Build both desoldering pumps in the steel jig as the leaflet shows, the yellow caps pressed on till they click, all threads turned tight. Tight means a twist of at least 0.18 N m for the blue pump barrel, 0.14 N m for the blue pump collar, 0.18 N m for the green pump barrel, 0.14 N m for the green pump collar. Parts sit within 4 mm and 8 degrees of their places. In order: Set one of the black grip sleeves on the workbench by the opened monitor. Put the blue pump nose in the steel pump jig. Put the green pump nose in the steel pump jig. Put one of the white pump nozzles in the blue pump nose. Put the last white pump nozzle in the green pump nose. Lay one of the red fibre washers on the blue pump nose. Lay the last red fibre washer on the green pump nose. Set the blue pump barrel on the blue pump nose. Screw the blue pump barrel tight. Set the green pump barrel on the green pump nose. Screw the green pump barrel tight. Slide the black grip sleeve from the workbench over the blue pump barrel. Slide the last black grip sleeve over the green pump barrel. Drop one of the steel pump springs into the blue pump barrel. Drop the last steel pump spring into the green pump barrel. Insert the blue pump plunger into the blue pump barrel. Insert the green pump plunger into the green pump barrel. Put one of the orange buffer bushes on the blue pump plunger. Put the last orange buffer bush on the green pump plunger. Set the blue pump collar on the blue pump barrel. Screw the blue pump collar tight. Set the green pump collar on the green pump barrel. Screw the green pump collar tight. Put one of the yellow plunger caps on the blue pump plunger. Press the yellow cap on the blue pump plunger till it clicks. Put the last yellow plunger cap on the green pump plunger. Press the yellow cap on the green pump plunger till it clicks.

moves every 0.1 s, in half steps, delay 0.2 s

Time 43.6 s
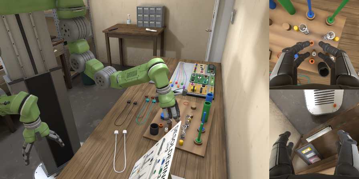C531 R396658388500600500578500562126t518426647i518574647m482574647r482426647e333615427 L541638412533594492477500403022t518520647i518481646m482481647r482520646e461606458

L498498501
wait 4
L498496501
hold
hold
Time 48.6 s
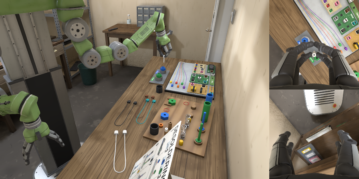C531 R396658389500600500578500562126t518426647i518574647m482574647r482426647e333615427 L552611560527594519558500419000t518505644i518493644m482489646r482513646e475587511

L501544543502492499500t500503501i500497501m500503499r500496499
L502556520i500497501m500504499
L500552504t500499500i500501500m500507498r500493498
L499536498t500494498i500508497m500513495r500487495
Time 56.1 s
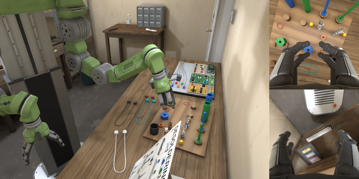C531 R396658388500600500578500562126t518426647i518574647m482574647r482426647e333615427 L537627420533594493477501403023t518520647i518481647m482480647r482520647e458603461

L488500408497516499500
L491498430497512499500
L492496452498510501500
L495498478
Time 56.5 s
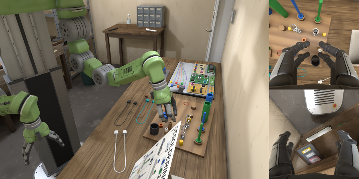C531 R396658388500600500578500562126t518426647i518574647m482574647r482426647e333615427 L535627400532594489467500406023t518520647i518481647m482480647r482520647e461600453

hold
L499498503499500498500
hold
L499502503
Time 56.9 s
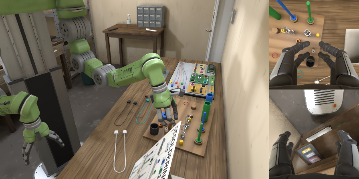C531 R396658388500600500578500562126t518426647i518574647m482574647r482426647e333615427 L534627397532594488464500407023t518520647i518481647m482480647r482520647e461600451

L499516503
L499532503
L499542503
L499542503
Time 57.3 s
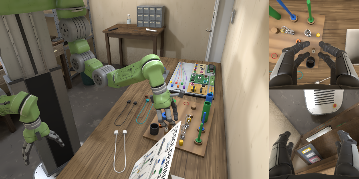C531 R396658388500600500578500562126t518426647i518574647m482574647r482426647e333615427 L534631398532594488464500407023t518520647i518481647m482480647r482520647e460602452

L498532501
L498520501
L498508501
hold
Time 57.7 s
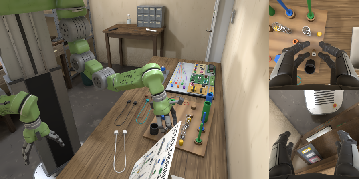C531 R396658388500600500578500562126t518426647i518574647m482574647r482426647e333615427 L534638398532594488464500407023t518520647i518481647m482480647r482520647e459605453

hold
hold
hold
L499498503
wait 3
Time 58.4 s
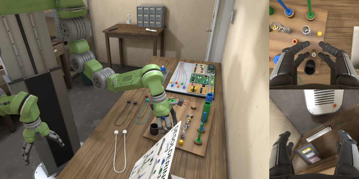C531 R396658388500600500578500562126t518426647i518574647m482574647r482426647e333615427 L534638398532594488464500407023t518520647i518481647m482480647r482520647e459605453

Lt500495500i500505500m500506500r500495500
hold
Lt500495500i500505500m500506500r500495500
Lt500495500i500505500m500506500r500495500
Lt500495500i500505500m500505500r500495500
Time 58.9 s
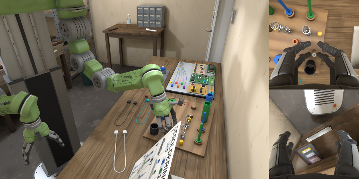C531 R396658388500600500578500562126t518426647i518574647m482574647r482426647e333615427 L534638398532594488464500407014t518515647i518485647m482485647r482515647e459605453

Lt500499500i500501500m500502499r500499500
Lt500498499i500505498m500507497r500494498
Lt500495497i500509495m500512494r500489495
L498490501t500491495i500514493m500517492r500483492
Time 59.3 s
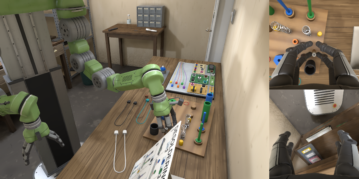C531 R396658388500600500578500562126t518426647i518574647m482574647r482426647e333615427 L534638398532594488464500407007t518512646i518489646m482488647r482514647e459605453

L498474501
L498450501t500497499i500504499m500512495r500488495
L498426501t500503502i500496502m500504499r500497499
L498414505
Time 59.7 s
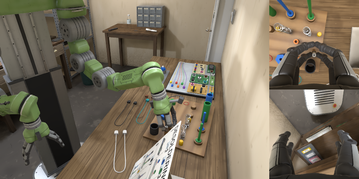C531 R396658388500600500578500562126t518426647i518574647m482574647r482426647e333615427 L534631398532594488464500407000t518508644i518495643m482489646r482513646e460603452

L501416513500498500500
L501434534500492500500t500497498i500504498m500510495r500490496
L502460561500486500500t500493496i500510495m500516492r500484493
L502482586501482502500t500493496i500510495
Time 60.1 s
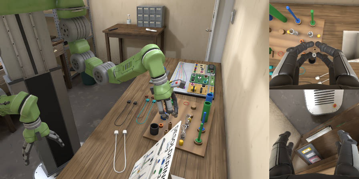C531 R396658388500600500578500562126t518426647i518574647m482574647r482426647e333615427 L535616401533594488467500406001t518509645i518493644m482488646r482513646e462595452

L504490601501480502500t500497499i500504498m500511495r500488495
L506494609500478500500t500503502i500496502m500503499r500496499
L505498612500476500500t500504502i500495502
L505498612503476501500t500502501i500497502m500504499
